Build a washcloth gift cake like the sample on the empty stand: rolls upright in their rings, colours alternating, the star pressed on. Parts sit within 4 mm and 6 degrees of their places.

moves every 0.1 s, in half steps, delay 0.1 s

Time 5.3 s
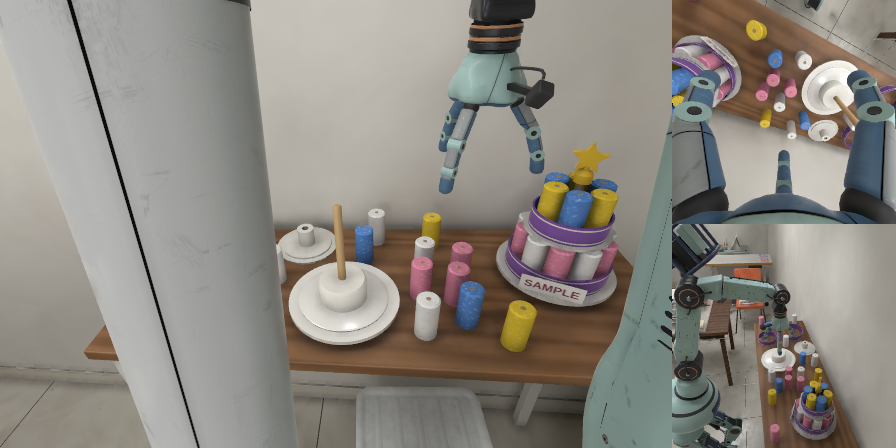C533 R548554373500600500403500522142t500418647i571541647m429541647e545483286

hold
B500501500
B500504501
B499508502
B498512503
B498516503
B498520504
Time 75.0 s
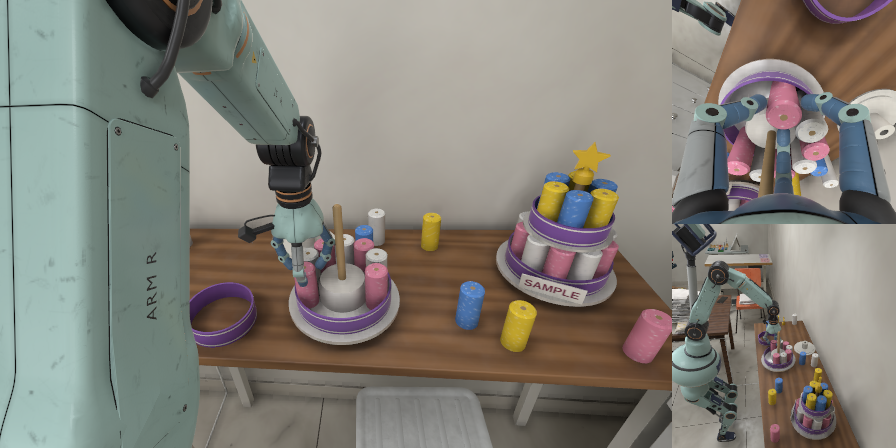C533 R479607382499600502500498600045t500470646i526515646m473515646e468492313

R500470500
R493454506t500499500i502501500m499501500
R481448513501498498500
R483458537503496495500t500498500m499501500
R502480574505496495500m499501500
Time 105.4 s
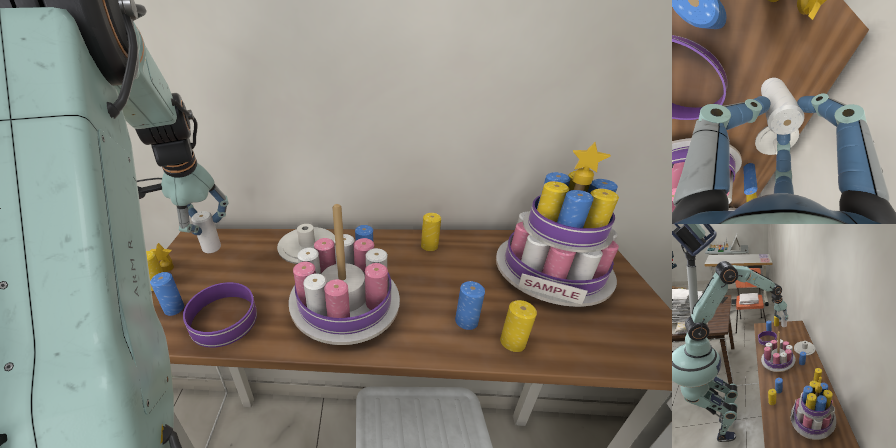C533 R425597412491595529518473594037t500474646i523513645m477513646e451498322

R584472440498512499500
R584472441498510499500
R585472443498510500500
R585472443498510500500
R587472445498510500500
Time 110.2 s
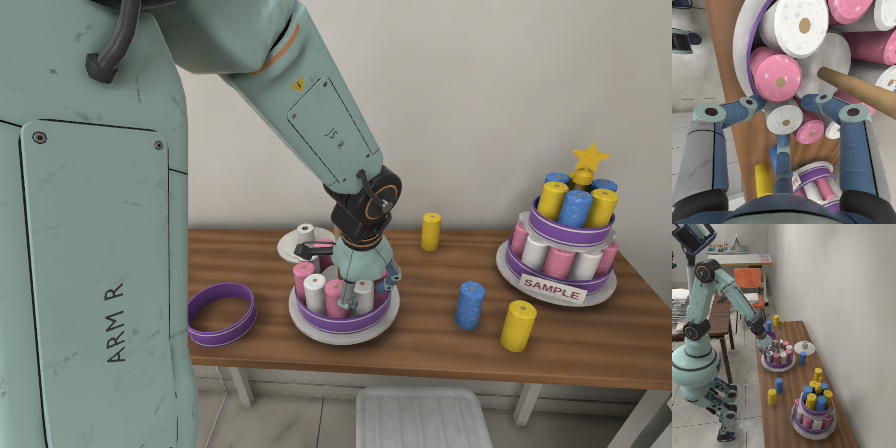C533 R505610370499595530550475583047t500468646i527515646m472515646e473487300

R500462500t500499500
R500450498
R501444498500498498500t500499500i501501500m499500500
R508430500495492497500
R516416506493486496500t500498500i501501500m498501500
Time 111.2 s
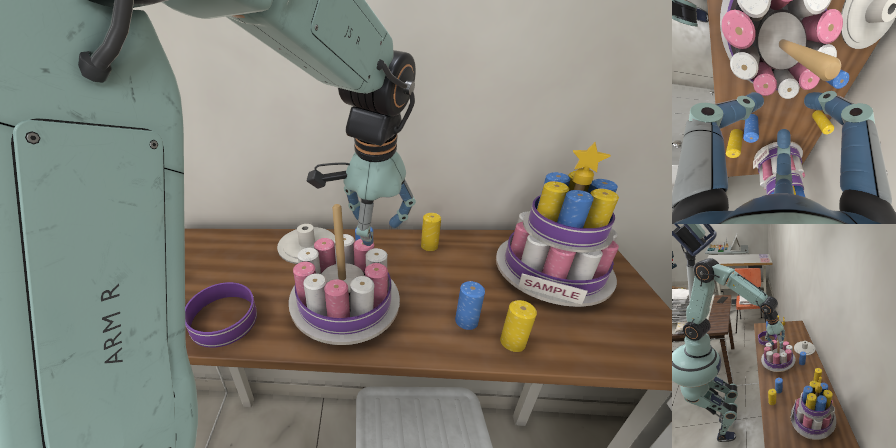C533 R512585384500598520534481592054t500465646i530518647m470517647e473487300

R478536600493484498500t500498500i501500500m499501500
R463538596493484498500i501500500
R451538591493484498500i502501500m499500500
R442540587495484497500m499500500
R436540582495484497500t500499500
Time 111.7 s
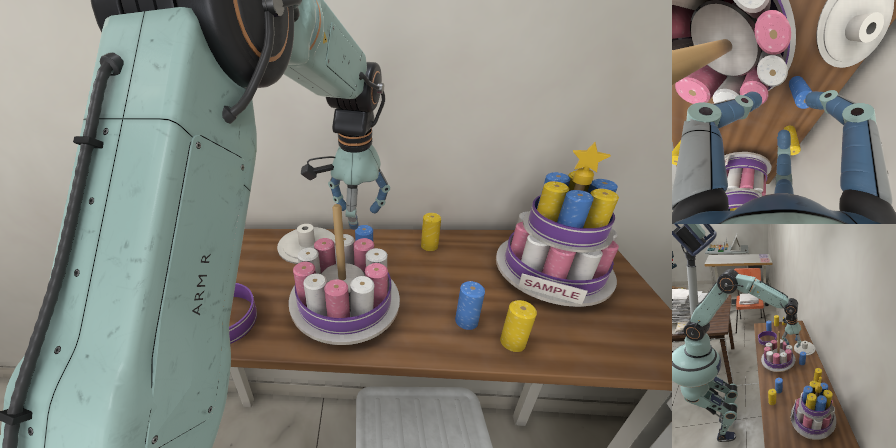C533 R504594410500599512519489598057t500463646i532518647m468518647e478501324

R433538577494486500500m499501500
R429538576494486500500t500499500i501500500m499501500
R428538572496486499500
R425538571496486499500t500499500i501501500m499501500
R428538566494486500500
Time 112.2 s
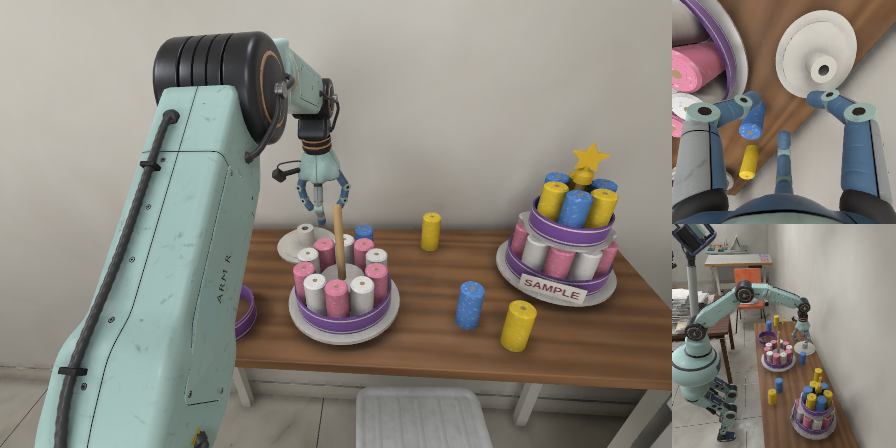C533 R485605430500600505506495600060t500462646i533519647m467519647e474518343

R433542560494486500500
R456542540496488501500
R480540518498492500500
R495524505
hold
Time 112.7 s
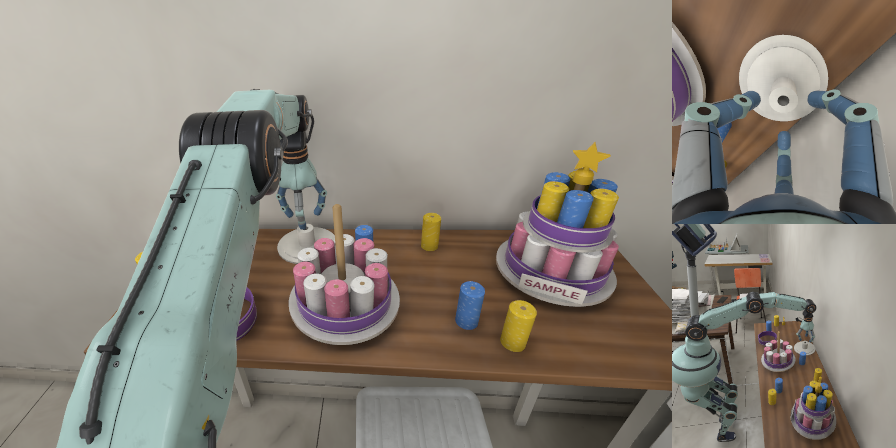C533 R473615441500600500496500600061t500462646i533520647m467520647e468539355

R500500500
R500498500500500500500
hold
hold
R500520498t500501500i499499500m501499500
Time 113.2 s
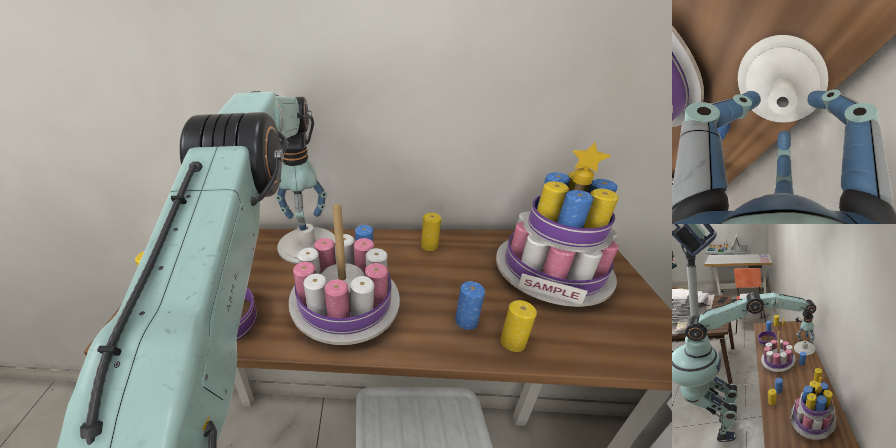C533 R473615441500600500496500600061t500462646i533520647m467520647e468540355

R501538498t500500501i500499500m500499500
R501542498t500504500i494496499m506496499
R500534500t500503500i498499500m502499500
R500520500t500507498i492495498m508496498
Rt500501500i501501500m499501500
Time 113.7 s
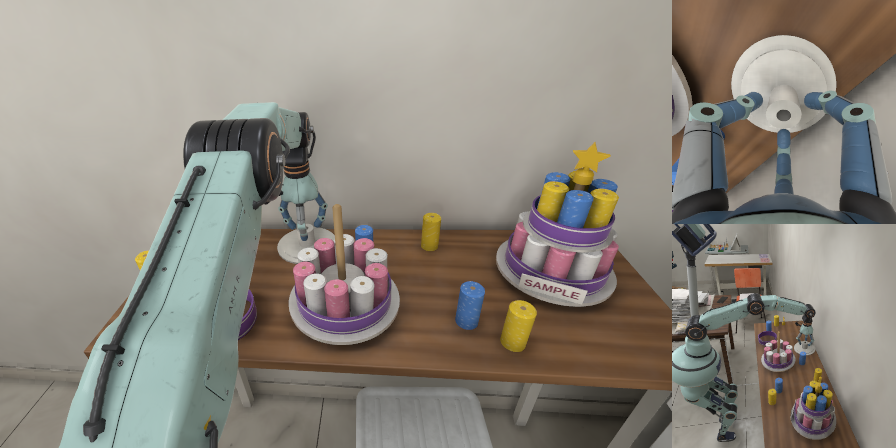C533 R473624441500600500496500600054t500465647i530517646m470517646e468542356

Rt500499500
Rt500504501i497498501m503498501
Rt500511501i491495501m509495501
Rt500511500i490494500m510494500
Rt500502499i498499499m502499499
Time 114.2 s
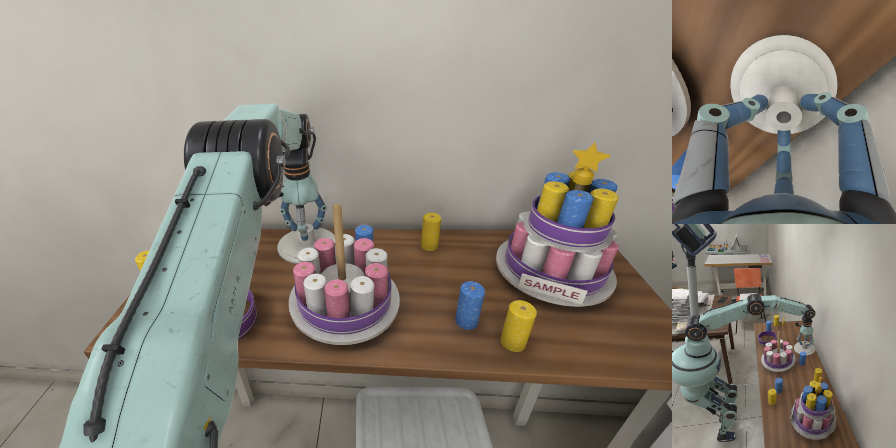C533 R473624441500600500496500600040t500473647i524514647m476514647e468542356

Rt500506497i492496496m508495496
Rt500512494i485491492m516490492
R500496500t500516493i480489490m520488490
R500480498t500511496i488493495m513492494
R501460496
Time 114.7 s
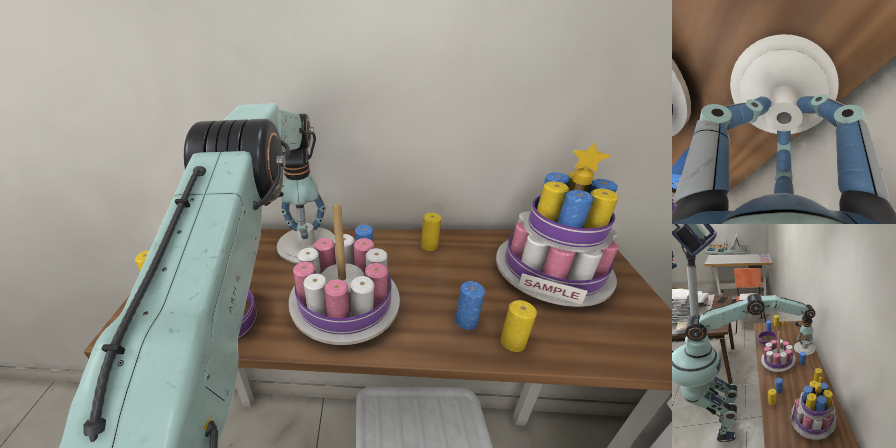C533 R473623441500600500496500600035t500475646i522513645m477513646e468542356

R507436486
R512414474i487492495m514492494
R513404464t500513495i485491493m516491492
R516402459t500514494i483490492m518489491
R518404456t500515494i482489491m519489491
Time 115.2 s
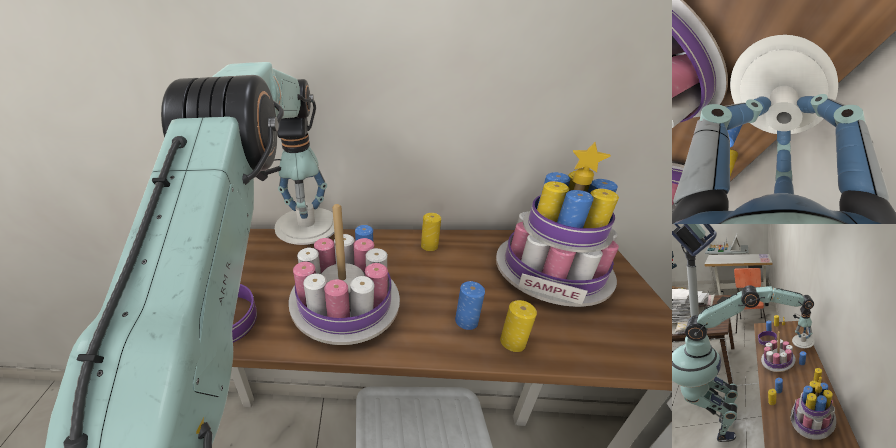C533 R475606436500600501496499600035t500475646i522513646m477513646e469529350

R518404456
R519402454
R519404454
R519406454
R520406456
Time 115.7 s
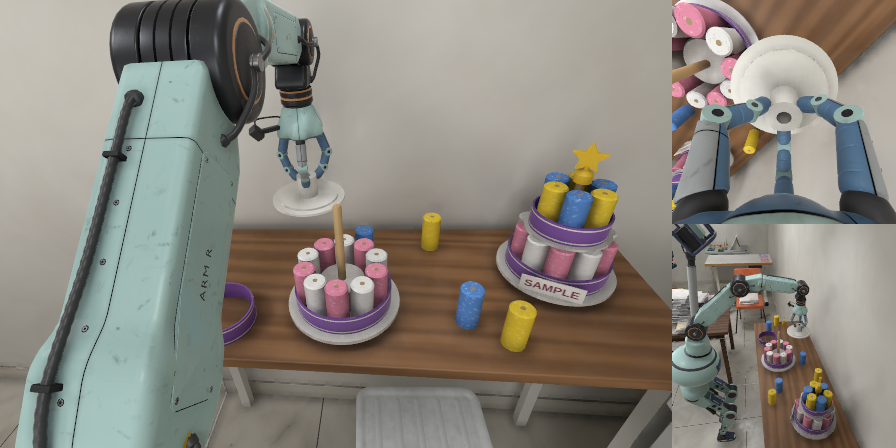C533 R481577422500600501495499600035t500475646i522512646m477513646e470511337

R520408456
R516416459
R512454468
R509492479
R504506491
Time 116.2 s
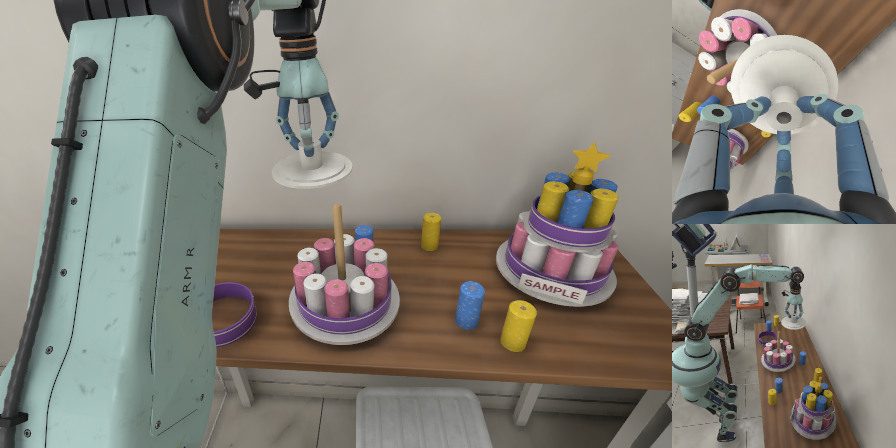C533 R485558412500600501496499600035t500475646i522512646m477513646e471501327

R501502498
hold
hold
R508500482
R515500463
R525498442
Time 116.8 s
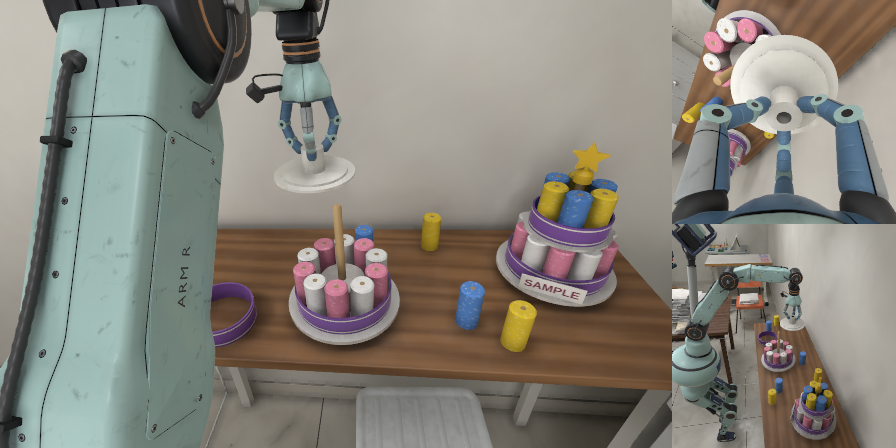C533 R486559408500600500495500600035t500475646i522512646m477513646e471500324

R531498428
R534500423
R531500426498500499500
R526504440
R518508456
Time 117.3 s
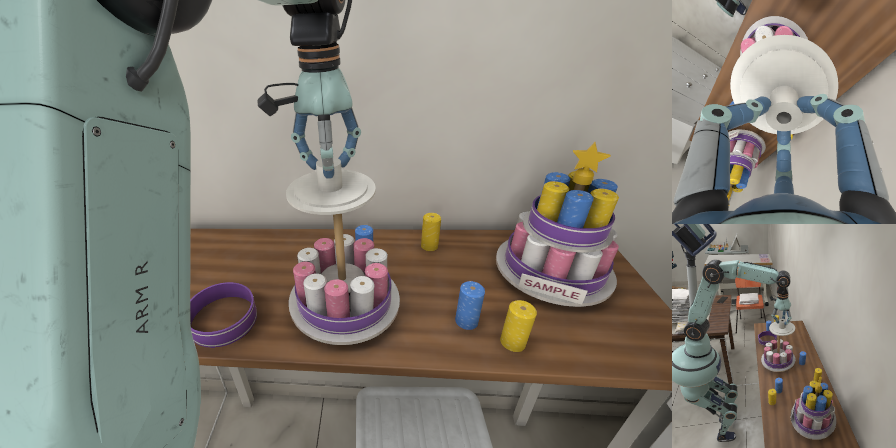C533 R495559390501600500495500600035t500475646i522512646m477513646e471490308

R509514477
R502514493
R500516500
R500518502
R500518500
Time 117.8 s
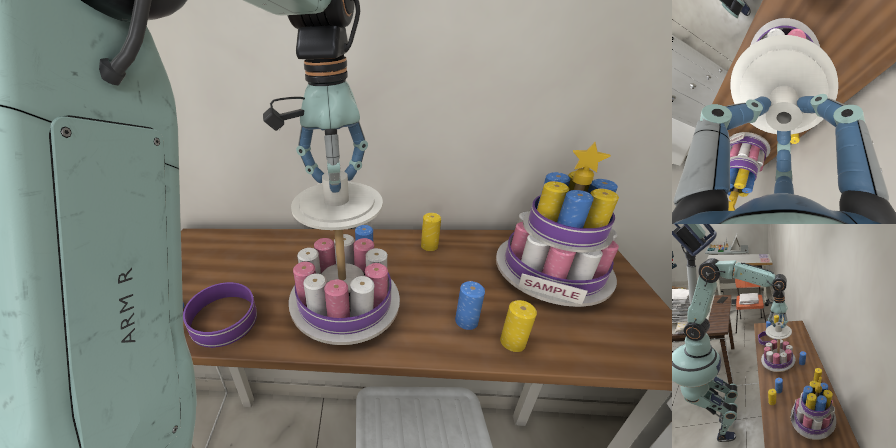C533 R496563385501600499495501600035t500475646i522512646m477513646e470488304

R500518500
R500530500
R500544500
R500552500
R500554500
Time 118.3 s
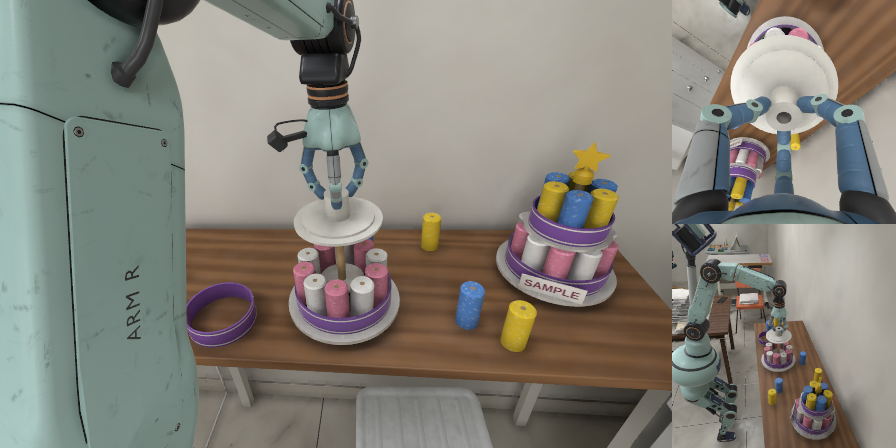C533 R496572385501600499495501600035t500475646i522512646m477513646e471489305

R500554500
R500554500
R500552500
R500550498
R500538498m518488491
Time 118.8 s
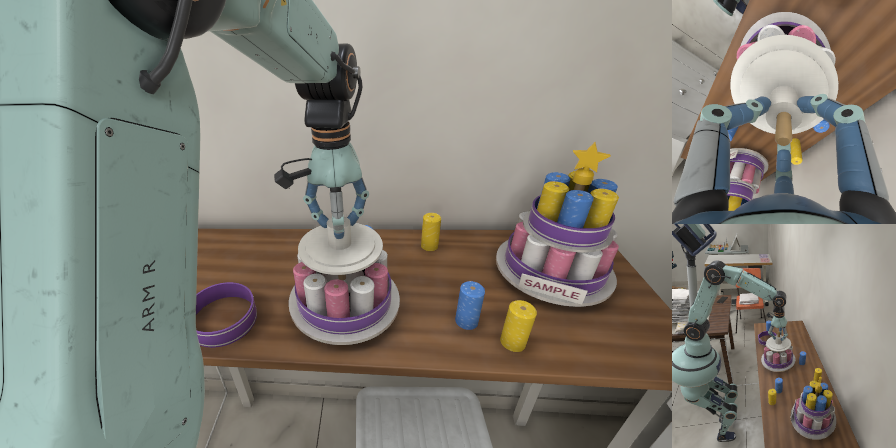C533 R497587386501600499495501600035t500475646i522512646m477513646e472491309

R500526500
R500520500
R500518500
R500512500
hold
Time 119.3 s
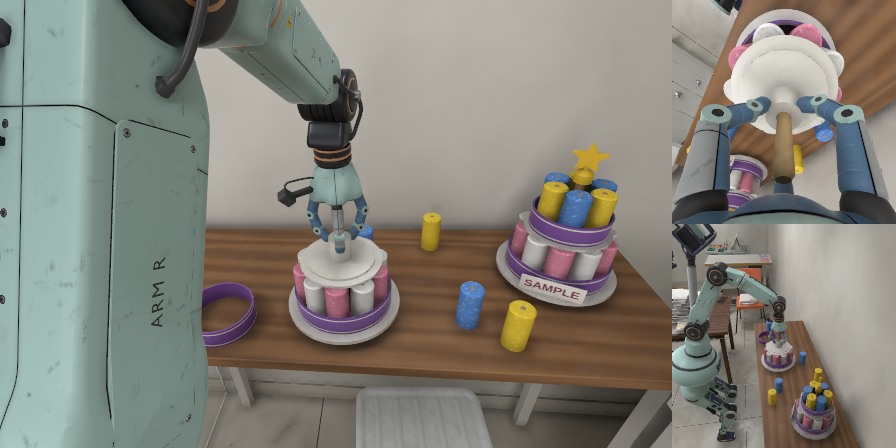C533 R497594386501600499495501600035t500475646i522513646m477513646e473492312

hold
Rt500508497i491494496m510494496
Rt500499500i500499500m501500500
Rt500498500i502501500m498501500
Rt500496500i503502500m497502500
Rt500494500i505503500m495503500
Rt500494500i506503500m495503500
Ri504502501m497502501
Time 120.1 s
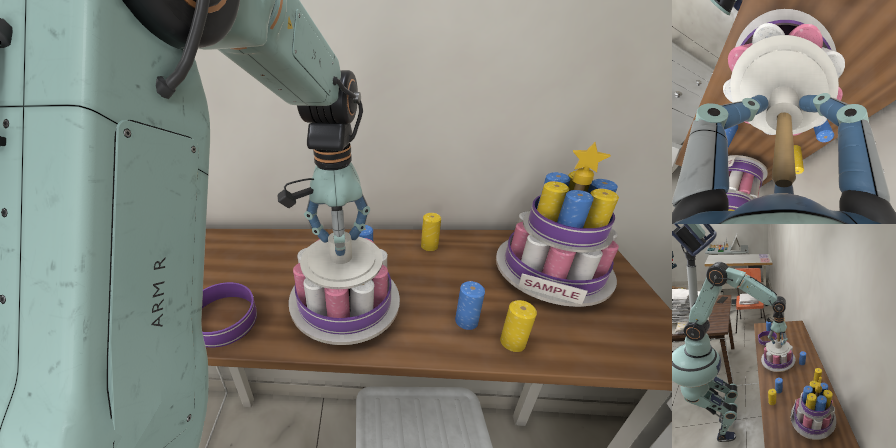C533 R496594385501600499495501600044t500470646i525515646m474515646e473492312

hold
R500488500
R500470500
R498446500502504500500t500501500i497498499m504498499
R496424499504510499500t500506499i491495497m509495497
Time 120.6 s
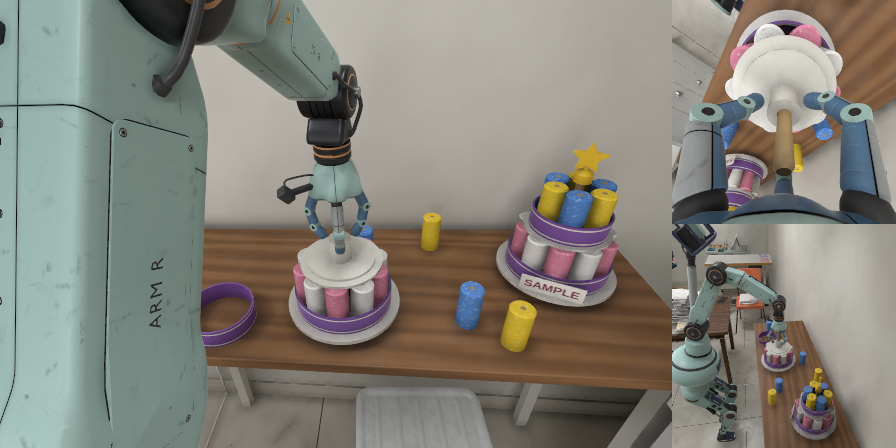C533 R496592385501600499495501600052t500466646i529517647m470517647e472492311

R486410495506514499500t500501500i497499499m503499499
R471406491505520497500t500506499i492495498m508495498
R449436486507522496500t500500501i501500501m500500501
R425490482507522496500t500506499i494496498m507496498
R412532477506520499500t500500501i500501501m499500501
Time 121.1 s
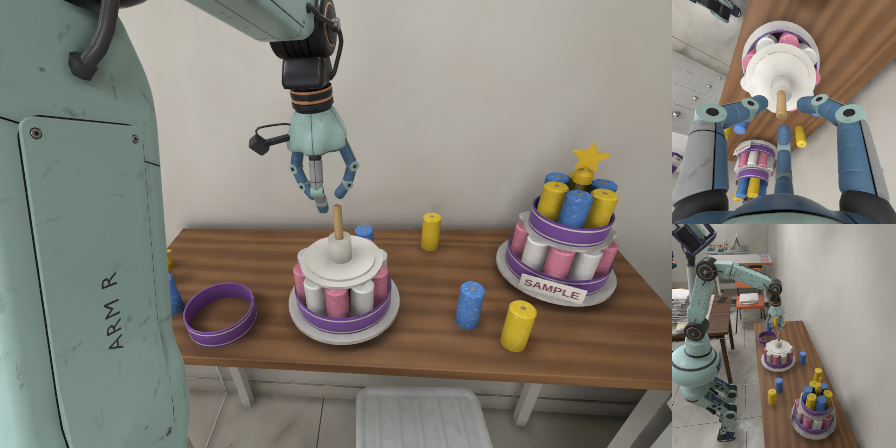C533 R490570384504600505510495599036t500471646i522512645m479512645e467486299

R411552475504516499500i503502502m496502502
R414560477506514500500t500500501i501501501m499501501
R416562478506514500500t500500501i502501501m498502501
R416562476504516501500t500502499i498499499m503499499
R414560477504516501500t500501500i500500501m499500501
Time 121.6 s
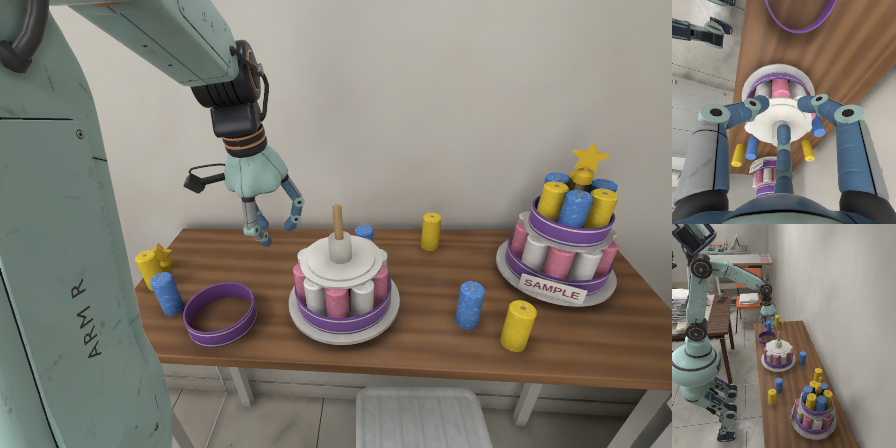C533 R467583378507599510526489596037t500472647i523513646m478513646e463484293

R414560477506514500500t500503499i498499499m502498499
R413562475506514500500t500507498i492495497m508495497
R414562477506514500500t500501499i498499499m503499499
R416560478506514500500t500505498i492496497m508496497
R418560478506514500500t500499501i502501501m499501501
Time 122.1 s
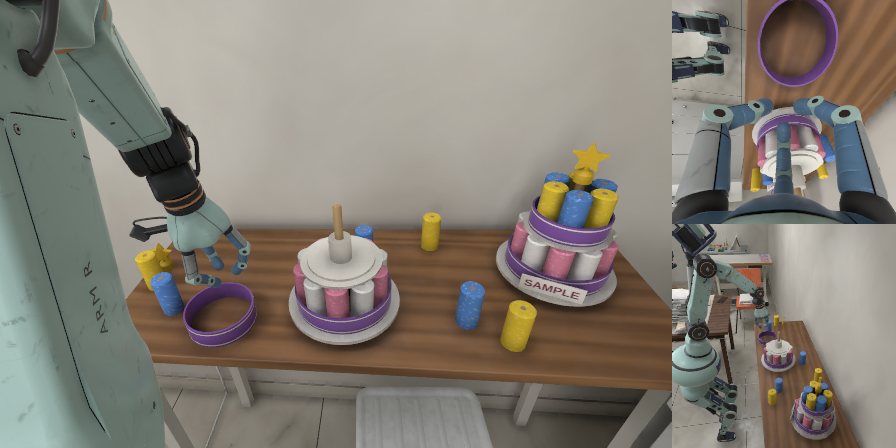C533 R443600371509599514539484591026t500478645i518510644m483510644e459485297

R422564477507514502500t500505499i495497498m505497498
R440560482505512503500t500498502i502501502m498501502
R468550489502510501500t500504499i494497498m506497498
R489532497502506501500t500497502i504502503m495503503
R498514500
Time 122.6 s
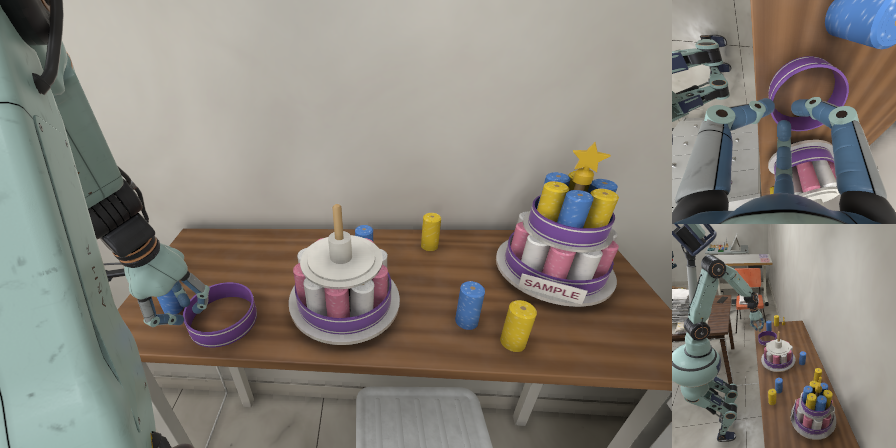C533 R426616367511598517549479585022t500479645i516509644m485509644e450490307

hold
R500500500
hold
R500508500t500501500
R498526499
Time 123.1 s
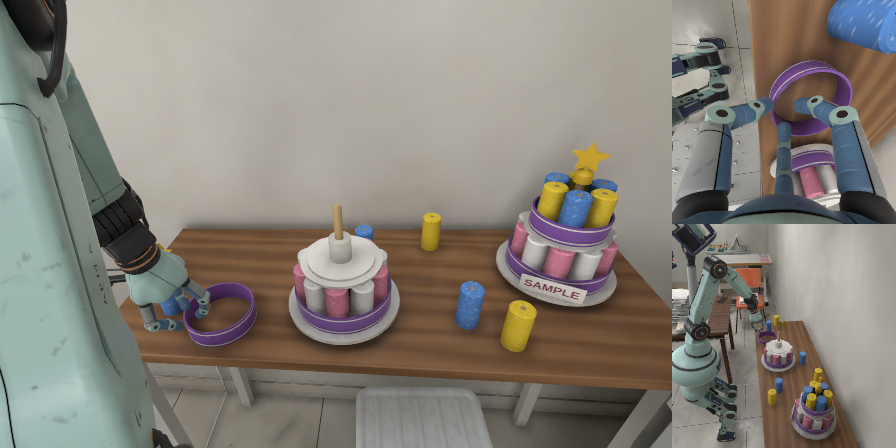C533 R425618367511598518550479584029t500477647i519511647m481511647e449490308

R496538499t500503499i497498499m503498499
R498542499t500508497i490495496m510494496
R500538500t500502499i497499499m503498499
R500534500t500506498i493496497m507496497
R500526500t500499501i501500501m499500501
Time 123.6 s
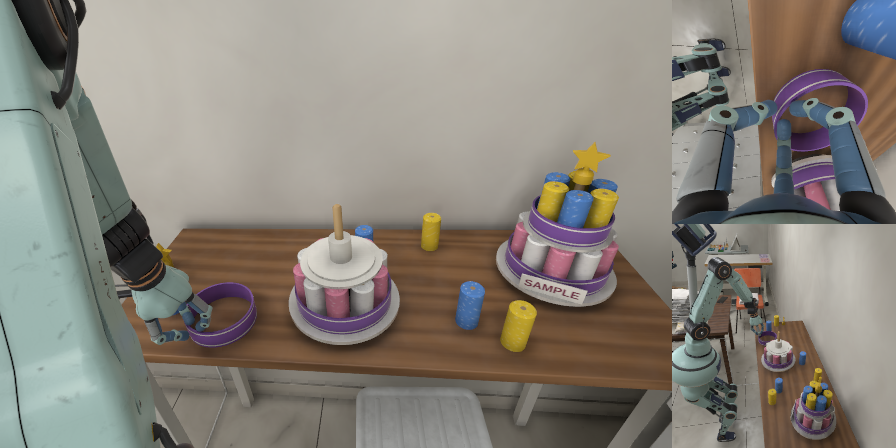C533 R425627366511598518550479584016t500483645i513508644m487508645e446494314

Rt500505498i494496497m507496497
Rt500499502i503501503m497502503
Rt500502499i497498499m503498499
Rt500506498i492495496m508495496
Rt500513494i484491490m516490490
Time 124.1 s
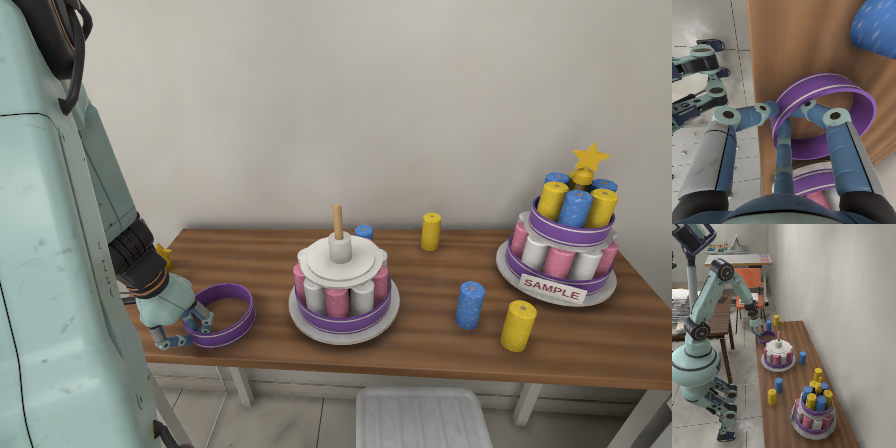C533 R425630366511598518550479584013t500484645i512507645m488507645e445496317

Rt500495502i501500503m499500503
Rm497501504
Ri502501504m499501504
Rt500498501i498499501m502499501
Ri496498500m504498500
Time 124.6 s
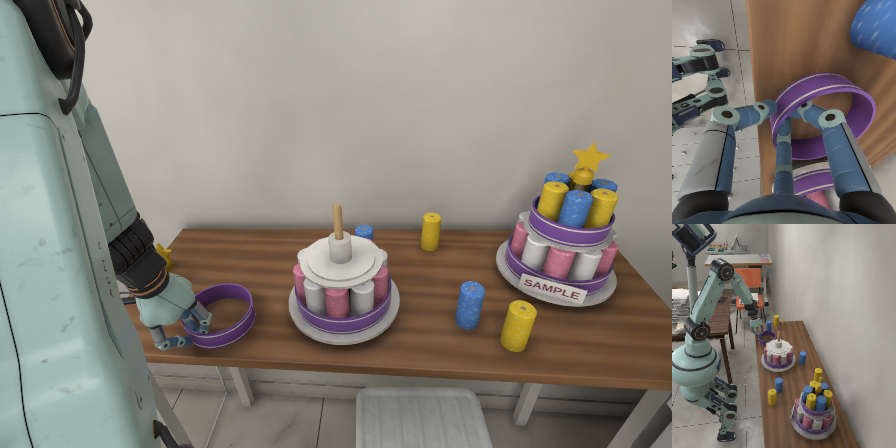C533 R425630366511598518550479584010t500482646i509505646m491505646e445496317

Ri496497500m505497500
Rt500502500i498499499m503499499
Rt500509497i490494494m510494494
Rt500504500i496498499m503499499
Rt500500501i498500500m501500500
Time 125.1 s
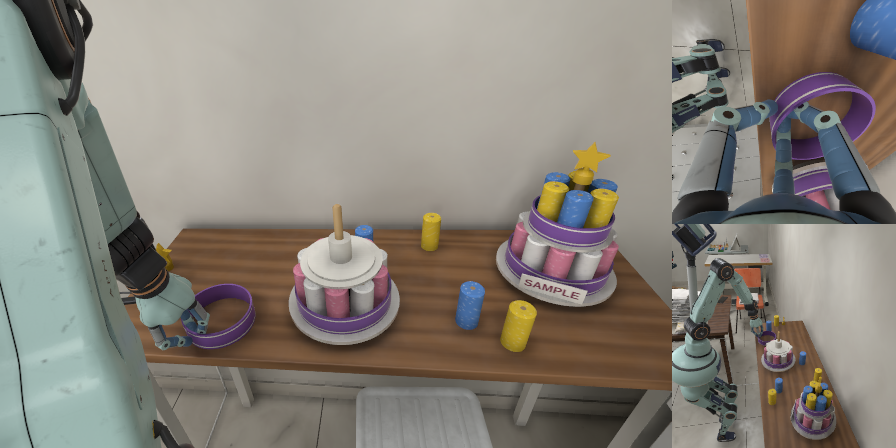C533 R425630366511598518550479584005t500483646i507503647m494503647e445496317

Rt500504498i491496495m509496495
Rt500511494i484492488m517491488
Rt500514492i480489485m521489484
hold
R500490500t500513493i480490486m521490485
R500470500
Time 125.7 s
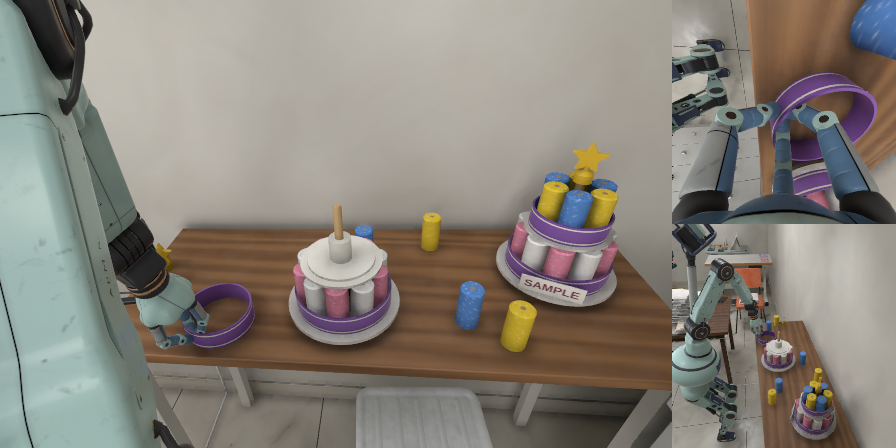C533 R425630366511598518550479584000t500487645i505501646m495501646e445496317

R504442499
R508416500
R515402502
R523402502
R534402504
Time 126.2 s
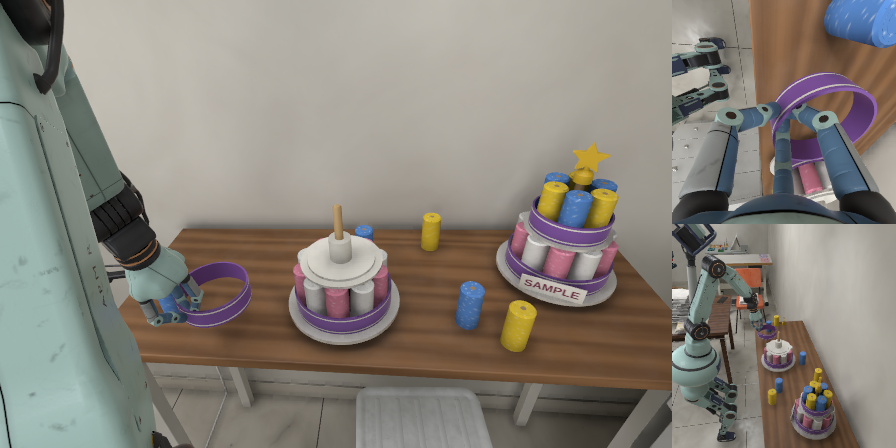C533 R426613367510598518550479584000t500487645i505501646m495501646e452488305

R545404505
R553408505
R561414505500502498500
R568422507
R574428508
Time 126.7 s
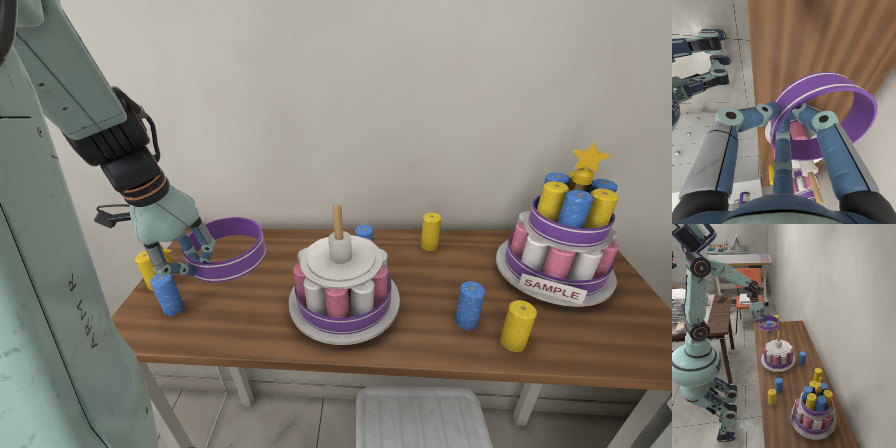C533 R439587367510598518550479584000t500487645i505501646m495501646e462482287

R581432508
R584438507
R589444508
R593452509
R598470510
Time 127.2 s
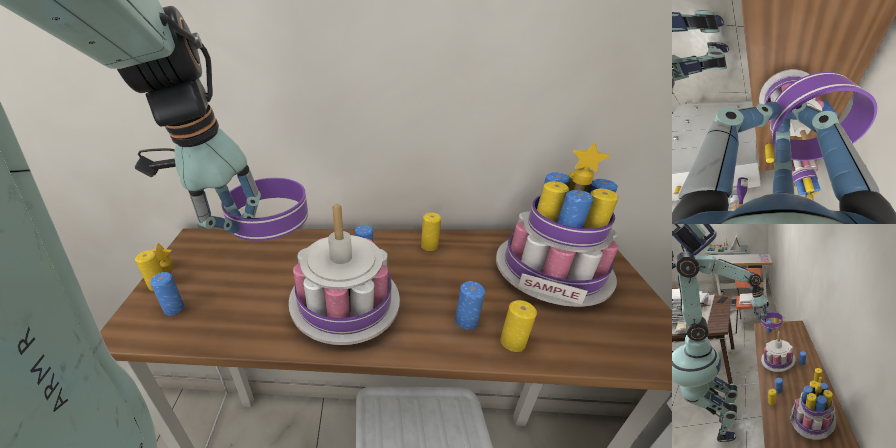C533 R461569369510598518551479584000t500487645i505501646m495501646e464481276

R601496509
R589532508500502498500
R568566507
R542588504
R523598500
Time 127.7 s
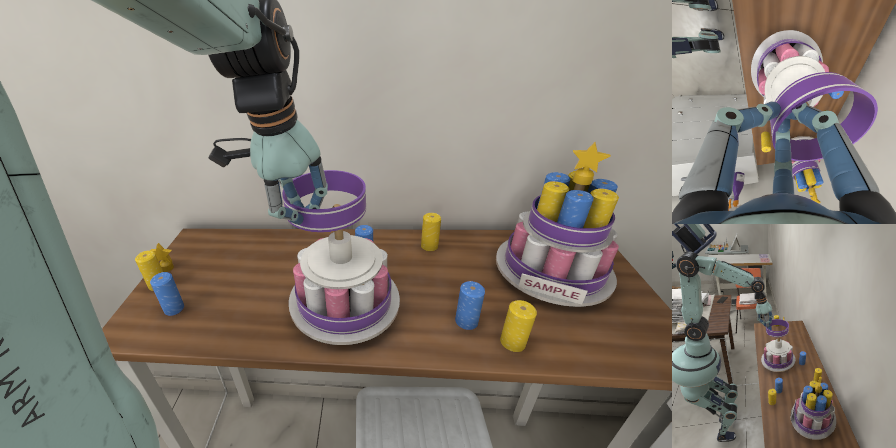C533 R485572372510598518551480584000t500487645i505501646m495501646e463481280

R508588500
R502568500
R500540500
hold
R500504500
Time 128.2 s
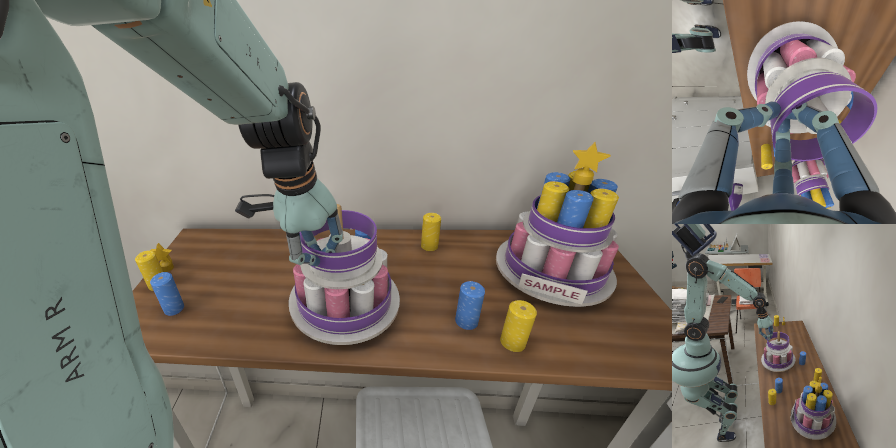C533 R488592372511598517551479583000t500487645i505501646m495501646e465483290

hold
R500500500
R500504502500500502500
R503514503
R503520503
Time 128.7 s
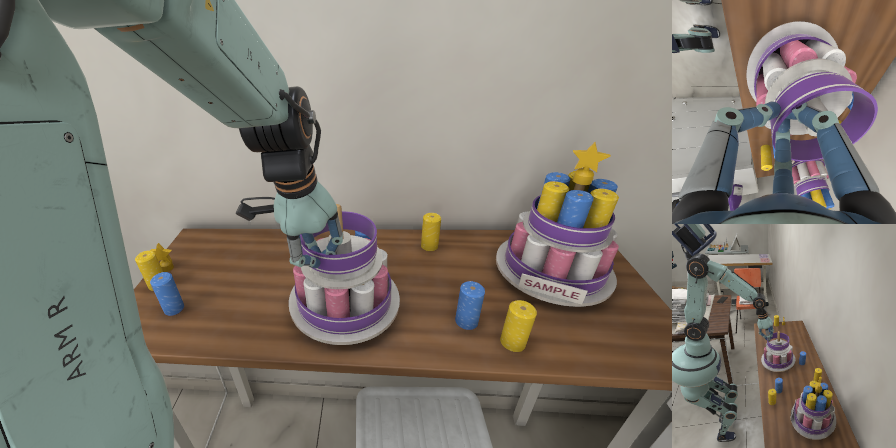C533 R488593372511598518551479583000t500487645i505501646m495501646e465483290

R501518504500500502500
R500516502
R500516500
R500512500
R500506500
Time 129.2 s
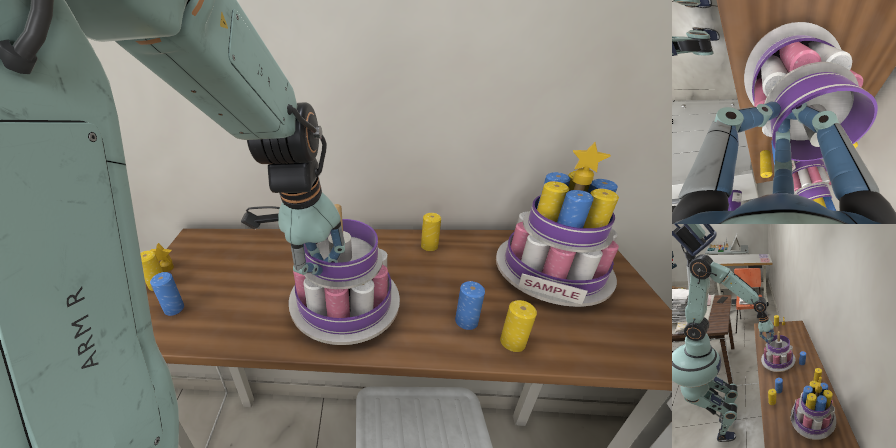C533 R488598373509598518551480583000t500487645i505501646m495501646e466484294

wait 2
Rt500511494i483492488m518491487
Rt500504498i494498495m506498495
Rt500496501i507506500m493506500
Rt500493502i512508501m488508501
Rt500493502m489507501
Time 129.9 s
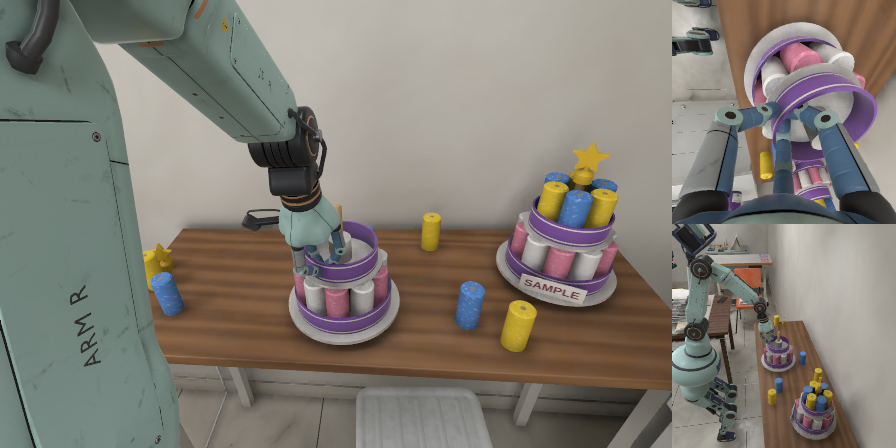C533 R488598373509598518551480583003t500486645i507503645m494503645e466484294

R500500500498500500500i507504501
Rt500499500
R500500500500500500500
hold
hold
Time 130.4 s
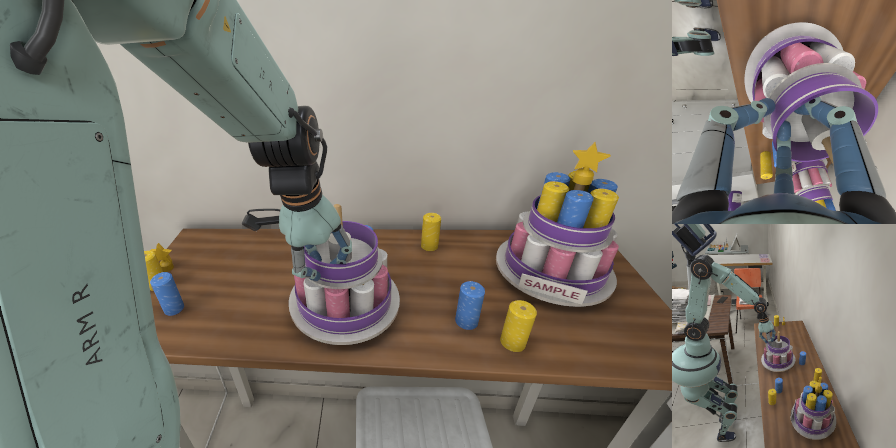C533 R488598373509598517551480583024t500480647i517510646m483510646e466485295

hold
hold
R500490500
R500470500
R500452500
R500442500
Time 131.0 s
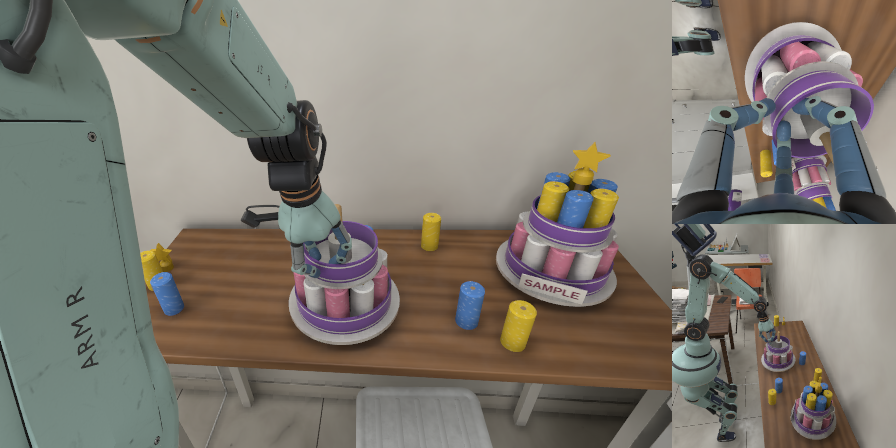C533 R488595373509598517551480583024t500480647i517510646m483510646e466484293

R502426501500504498500t500497500i502502500m498501500
R509408504501506498500
R525404508501506498500t500495500i504503500m496503500
R550416516501508498500t500497500
R571454527501510496500t500496500i504502500m496502500
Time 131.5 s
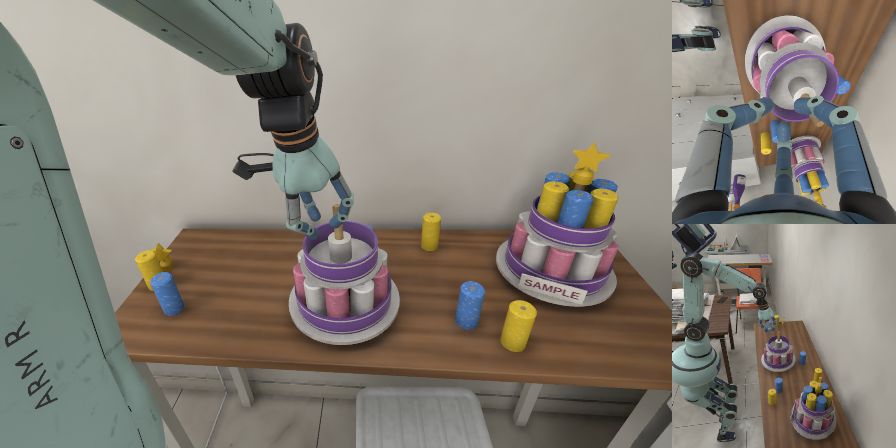C533 R491574373511598518554479581029t500477647i519511646m481511646e463482284

R586502538501508496500
R589536550501506498500t500497500i503502500m496502500
R583546559501506498500t500498500
R579548567501506496500t500497500i503502500m497502500
R574548572503506495500
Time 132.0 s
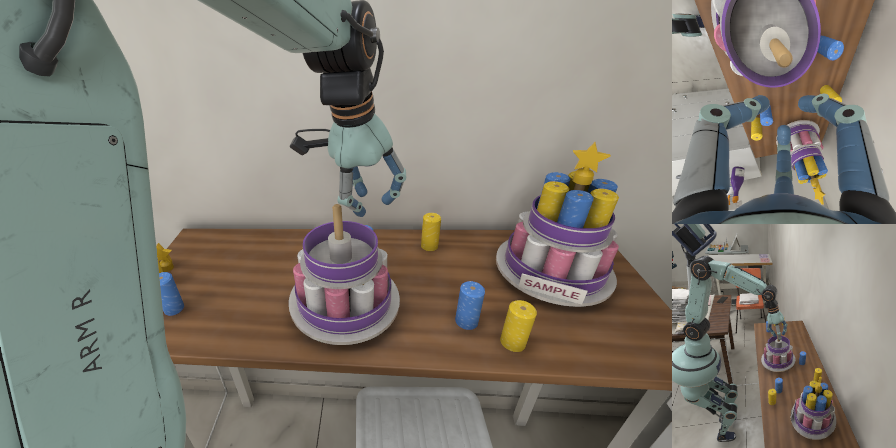C533 R510572383514597518559477578039t500472647i524514646m476514646e470486298

R569550575503506495500t500496500i503502500m497502500
R565550578503506495500
R562548581503506497500t500497500i503501500m497502500
R560548584503506497500t500498500m498501500
R560548584503506497500t500497500i503501500m497501500
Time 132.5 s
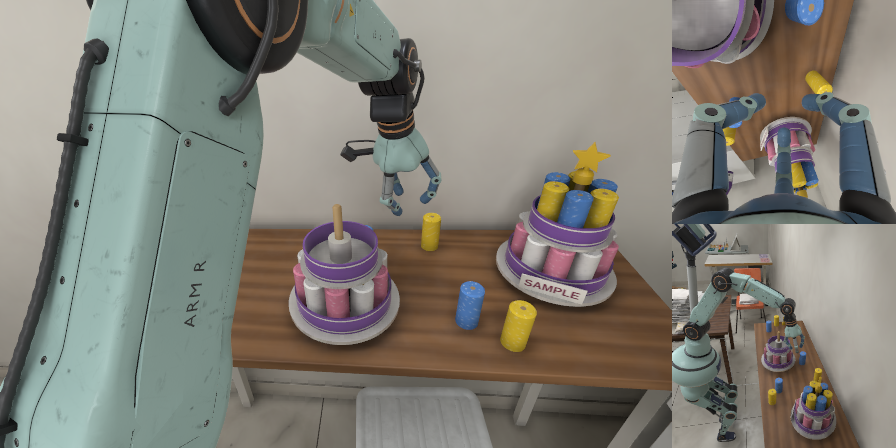C533 R531586405518597518563475574049t500467647i527516646m472516646e483499320

R559548584503506495500m498501500
R556550583503506495500t500497500i503502500m497502500
R554552581505504497500
R543552563505504497500t500498500i503502500m498501500
R524550537503504497500
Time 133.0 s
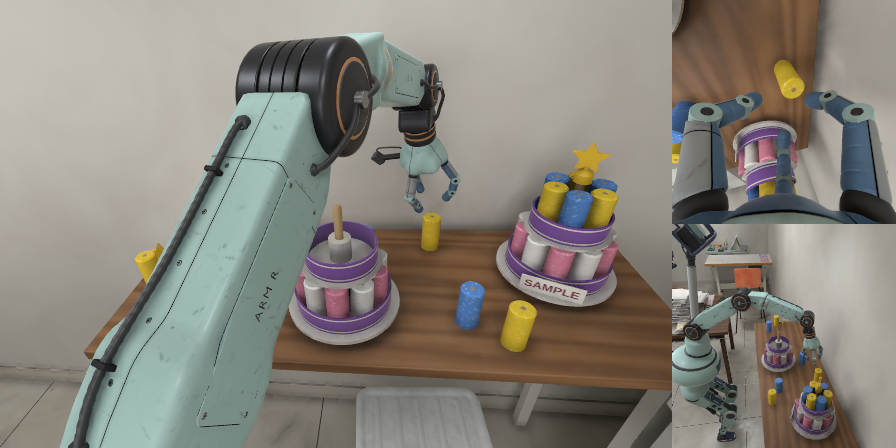C533 R547598427521596518566472570057t500463647i531518647m468518647e495523340

R508536516t500499500
R501516506
hold
hold
R500514498
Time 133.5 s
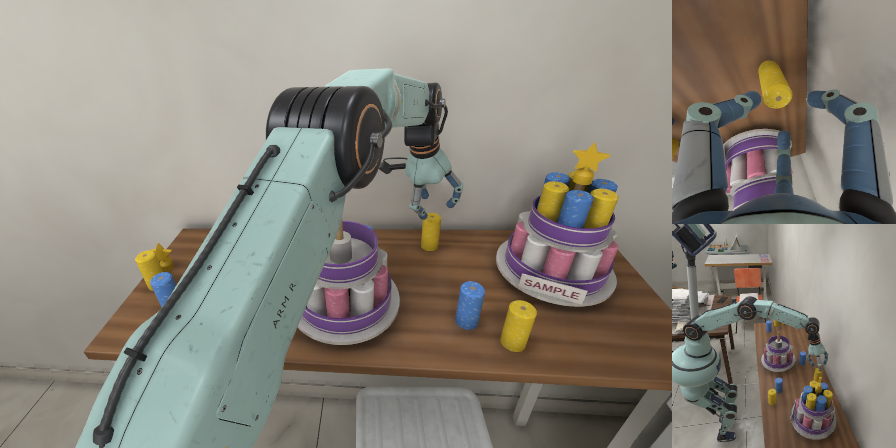C533 R550606432522596519567471568060t500462647i533519647m467519647e497532344

R497528497t500501500i499499500m501500500
R498536499
R500536500
R500534500t500505499i494497499m506496499
R500528500t500501500i499500500m500499500
